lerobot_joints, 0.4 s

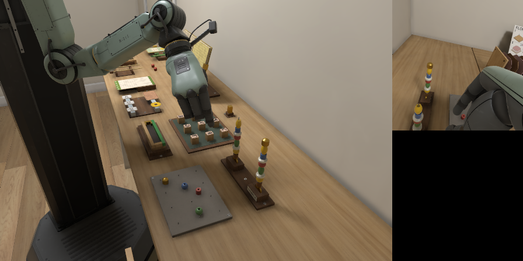R joints -37 1 119 -31 -92 73, 526 213 169, 22 26 -94, 78 -63 0, 10, tips 19 36 149, 21 77 151, 8 52 90, -13 48 80. Torso joints 728. Camera 979 -216 528, -64 55 -54, 65 76 0
{"j1.pos": -36.8, "j2.pos": 1.4, "j3.pos": 119.3, "j4.pos": -31.3, "j5.pos": -91.7, "j6.pos": 73.4, "grip.pos": 8, "thumb_x.pos": 19.5, "thumb_y.pos": 35.8, "thumb_z.pos": 148.9, "index_x.pos": 20.8, "index_y.pos": 76.9, "index_z.pos": 150.6, "middle_x.pos": 8.4, "middle_y.pos": 52.0, "middle_z.pos": 89.7, "ring_x.pos": -13.3, "ring_y.pos": 48.4, "ring_z.pos": 79.6, "t1.pos": 727.8}

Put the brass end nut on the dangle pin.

{"j1.pos": -37.0, "j2.pos": 2.1, "j3.pos": 119.0, "j4.pos": -31.8, "j5.pos": -93.4, "j6.pos": 72.3, "grip.pos": 9, "thumb_x.pos": 19.5, "thumb_y.pos": 34.8, "thumb_z.pos": 148.9, "index_x.pos": 20.8, "index_y.pos": 78.9, "index_z.pos": 150.6, "middle_x.pos": 8.3, "middle_y.pos": 52.0, "middle_z.pos": 89.9, "ring_x.pos": -13.3, "ring_y.pos": 48.4, "ring_z.pos": 79.7, "t1.pos": 727.8}
